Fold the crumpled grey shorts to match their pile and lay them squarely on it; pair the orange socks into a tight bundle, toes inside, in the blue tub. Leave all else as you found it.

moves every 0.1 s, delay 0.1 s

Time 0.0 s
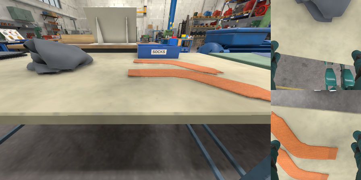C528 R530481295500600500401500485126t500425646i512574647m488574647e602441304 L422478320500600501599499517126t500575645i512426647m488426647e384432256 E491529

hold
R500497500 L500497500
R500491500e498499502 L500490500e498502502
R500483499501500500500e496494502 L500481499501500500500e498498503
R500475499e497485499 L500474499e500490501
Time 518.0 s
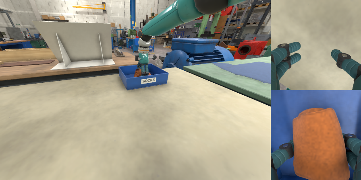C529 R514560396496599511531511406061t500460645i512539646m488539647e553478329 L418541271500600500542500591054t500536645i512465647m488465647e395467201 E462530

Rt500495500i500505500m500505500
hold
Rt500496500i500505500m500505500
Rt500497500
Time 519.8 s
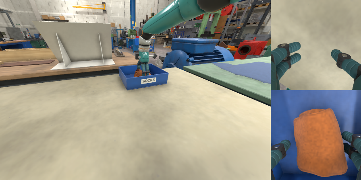C529 R515558396496599510531511405092t500444646i512554646m488554647e554477329 L418541271500600500542500591054t500536645i512465647m488465647e395467201 E462530

R501493499
R501493499
R500491499
R500488499501500500500
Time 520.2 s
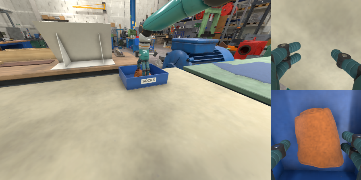C529 R515555395496599510531510405092t500444646i512554646m488554647e556474329 L418541271500600500542500591054t500536645i512465647m488465647e395467201 E462530

R500484499e507484501
R501483499501500500500e507483501
R501482499501500500500e508485500
R500482499502500500500
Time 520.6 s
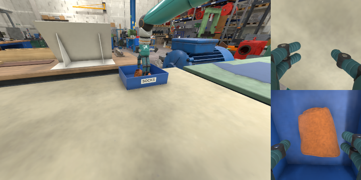C529 R515549395496599511531512406092t500444646i512554646m488554647e559468330 L418541271500600500542500591054t500536645i512465647m488465647e394467201 E462530

R501483499
R502482497502500501500
R504481495502500501500
R505480494503500501500
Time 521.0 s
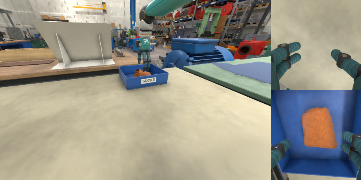C529 R515541394496599514531515406092t500444646i512554646m488554647e563462330 L418541271500600500542500591054t500536645i512465647m488465647e395467201 E462530

R505481493503500501500
R505480494503500501500
R505482494502500501500
R503489496
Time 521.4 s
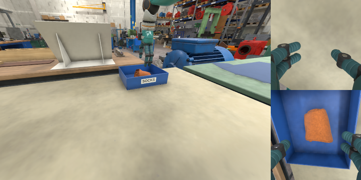C529 R517533391494598519530520407092t500444646i512554646m488554647e571456329 L418541271500600500542500591054t500536645i512465647m488465647e394467201 E462530

hold
R500500500500500500500
hold
hold
R502494493500502500500t500497500i500504500m500504500e504491498 L498494496t500504500i500496500m500496500
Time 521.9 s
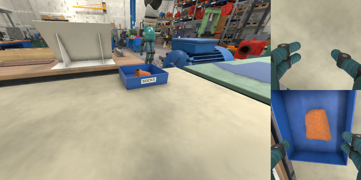C529 R518530390493598520530521407092t500444646i512554646m488554647e574454328 L418541271500600500542500591054t500536645i512465647m488465647e394467201 E462530

R504488485499505500500t500488500i500513500m500513500 L497488493t500513500i500487500m500487500
R505484482499506500500t500483501i500516501m500516500 L496485491t500520500i500479500m500479500
R506485482499506499500m500513500 L497487490t500526500i500474500m500474500
R505485482499506499500i500509500m500509499 L496487491t500527500i500472500m500473500
